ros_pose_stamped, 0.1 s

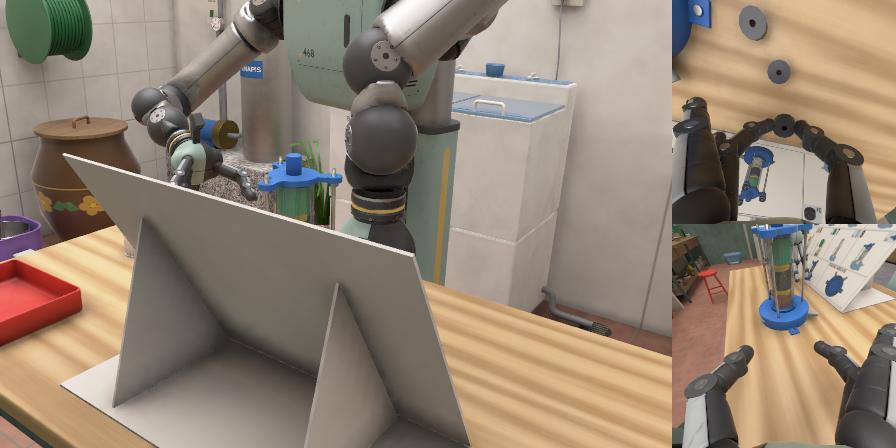R 433 93 95, 6 94 -35, 100 -6 0, 70, tips 0 -45 145, 23 101 130, 0 43 147, -23 102 129. L 491 508 51, 0 0 -100, -39 92 0, 20, tips 0 20 144, 23 -89 140, 0 -18 146, -23 -78 145. Camera 969 977 438, -62 -70 -35, -75 66 2
right_pose: {position: {x: 0.4327, y: 0.0931, z: 0.0947}, orientation: {x: -0.598, y: -0.562, z: -0.417, w: 0.389}}
right_gripper: {position: 0.0703}
right_thumb: {thumb_x: 0.0000, thumb_y: -0.0451, thumb_z: 0.1451}
right_index: {index_x: 0.0230, index_y: 0.1014, index_z: 0.1303}
right_middle: {middle_x: 0.0000, middle_y: 0.0429, middle_z: 0.1469}
right_ring: {ring_x: -0.0230, ring_y: 0.1024, ring_z: 0.1294}
left_pose: {position: {x: 0.4907, y: 0.5083, z: 0.0509}, orientation: {x: 0.201, y: -0.980, z: 0.002, w: 0.002}}
left_gripper: {position: 0.0203}
left_thumb: {thumb_x: 0.0000, thumb_y: 0.0203, thumb_z: 0.1444}
left_index: {index_x: 0.0230, index_y: -0.0892, index_z: 0.1399}
left_middle: {middle_x: 0.0000, middle_y: -0.0177, middle_z: 0.1463}
left_ring: {ring_x: -0.0230, ring_y: -0.0783, ring_z: 0.1451}

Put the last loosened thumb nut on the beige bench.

right_pose: {position: {x: 0.4328, y: 0.0928, z: 0.0947}, orientation: {x: -0.598, y: -0.562, z: -0.417, w: 0.389}}
right_thumb: {thumb_x: 0.0000, thumb_y: -0.0454, thumb_z: 0.1450}
right_index: {index_x: 0.0230, index_y: 0.1029, index_z: 0.1288}
right_middle: {middle_x: 0.0000, middle_y: 0.0432, middle_z: 0.1469}
right_ring: {ring_x: -0.0230, ring_y: 0.1025, ring_z: 0.1296}
left_pose: {position: {x: 0.4901, y: 0.5193, z: 0.0323}, orientation: {x: 0.157, y: -0.988, z: 0.000, w: 0.001}}
left_gripper: {position: 0.0053}
left_thumb: {thumb_x: 0.0000, thumb_y: 0.0088, thumb_z: 0.1399}
left_index: {index_x: 0.0230, index_y: -0.0899, index_z: 0.1396}
left_middle: {middle_x: 0.0000, middle_y: 0.0020, middle_z: 0.1385}
left_ring: {ring_x: -0.0230, ring_y: -0.0786, ring_z: 0.1450}
